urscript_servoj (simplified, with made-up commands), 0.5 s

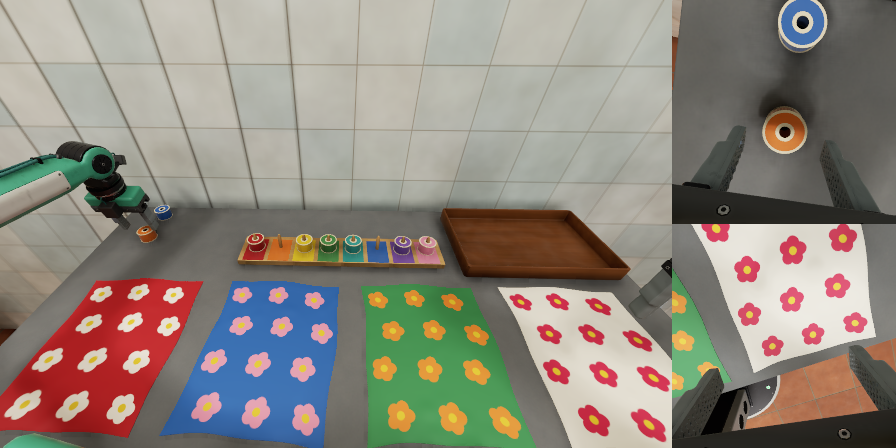R joints 140 76 -122 123 -72 98 -135, 426 -389 211, 0 0 -100, 0 -100 0, 110. L joints 82 76 -84 80 85 -78 15, 597 641 54, 19 5 -98, 19 -98 -1, 66. Torso joints 524. Base. Head 11 39. Camera 138 17 526, 76 15 -63, 20 -98 0
right: servoj([2.4442, 1.3259, -2.1361, 2.1456, -1.2523, 1.7076, -2.3577])
right: rq_move(0)
left: servoj([1.4371, 1.3262, -1.4619, 1.3899, 1.4806, -1.3576, 0.2607])
left: rq_move(103)
set_torso([0.524])
set_base([0.000, 0.000, 0.0000])
set_head([0.2001, 0.6823])

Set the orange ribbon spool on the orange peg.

right: servoj([2.4461, 1.3254, -2.1349, 2.1447, -1.2502, 1.7098, -2.3576])
left: servoj([1.4349, 1.3041, -1.5403, 1.3578, 1.4953, -1.2762, 0.2561])
set_torso([0.522])
set_base([0.000, 0.000, -0.0001])
